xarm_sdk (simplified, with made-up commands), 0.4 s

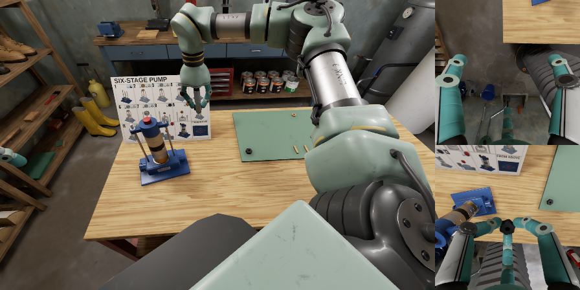R 551 -282 270, 0 0 -100, -83 -56 0, 23, tips 0 -20 146, 16 11 147, -17 10 146. L 438 215 395, 0 0 -100, 0 -100 0, 142, tips 0 82 147, 71 -41 147, -71 -41 147. Base. Head -35 48. Camera 92 -45 639, 55 -38 -74, -57 -82 0
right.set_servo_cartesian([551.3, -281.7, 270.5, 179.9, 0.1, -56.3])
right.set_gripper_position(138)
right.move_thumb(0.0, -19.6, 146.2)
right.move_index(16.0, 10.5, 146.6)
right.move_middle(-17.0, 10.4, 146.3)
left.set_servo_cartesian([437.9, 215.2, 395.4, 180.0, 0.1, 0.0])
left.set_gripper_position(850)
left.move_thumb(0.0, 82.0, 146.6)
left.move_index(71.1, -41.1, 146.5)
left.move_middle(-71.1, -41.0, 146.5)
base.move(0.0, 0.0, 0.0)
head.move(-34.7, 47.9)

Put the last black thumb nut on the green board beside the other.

right.set_servo_cartesian([523.0, -397.8, 226.8, 179.6, -0.1, -83.3])
right.set_gripper_position(51)
right.move_thumb(0.0, -8.5, 141.5)
right.move_index(0.4, 2.9, 138.6)
right.move_middle(-1.8, 2.7, 138.3)
left.set_servo_cartesian([438.0, 214.7, 395.5, 180.0, 0.1, 0.0])
